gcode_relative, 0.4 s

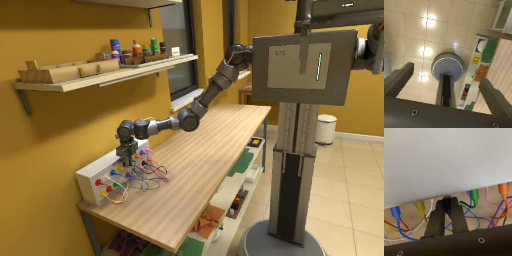R 437 -736 133, 1 -18 -98, -100 -4 0, 12. L 574 128 642, 0 0 -100, 0 -100 0, 110. Base. Camera 1097 119 717, -78 -51 -38, -52 85 -8

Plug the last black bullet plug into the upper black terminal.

T1 G91 G1 X0.6 Y-11.3 Z0.0 A0.0 B0.0 C0.0 S0.0
